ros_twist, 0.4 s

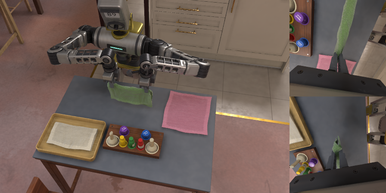R 312 50 177, 0 -1 -100, -99 -11 0, 10. L 293 241 179, 0 0 -100, -99 -10 0, 5. Base. Camera 1197 575 1300, -59 -23 -77, -32 95 -3

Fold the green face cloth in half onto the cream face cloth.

right_twist: {linear: {x: 0.002, y: -0.006, z: 0.000}, angular: {x: 0.00, y: 0.00, z: 0.00}}
right_gripper: {position: 0.008}
left_twist: {linear: {x: 0.003, y: -0.007, z: 0.000}, angular: {x: 0.00, y: 0.00, z: 0.00}}
left_gripper: {position: 0.004}
cmd_vel: {linear: {x: 0.000, y: 0.000}, angular: {z: 0.000}}
